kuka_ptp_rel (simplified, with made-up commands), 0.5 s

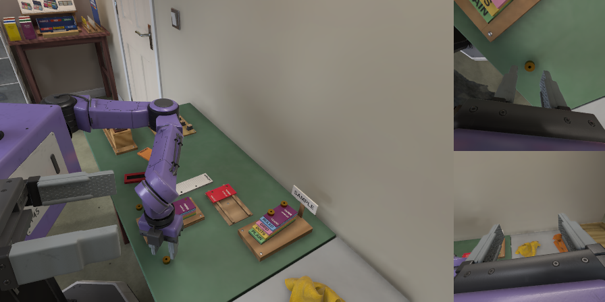R joints 115 100 117 134 78 57 0, 427 -296 489, 93 36 -7, 36 -91 20, 94. L joints 86 16 90 103 51 110 129, 401 -36 52, -1 0 -100, 98 -22 -1, 40. Torso joints 665. Base. Camera 541 -493 708, 1 81 -59, 100 1 4

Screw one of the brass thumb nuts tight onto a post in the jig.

L: PTP_REL {A1 -3.00, A2 -0.34, A3 -2.11, A4 -0.62, A5 -2.52, A6 -2.79, A7 1.88}
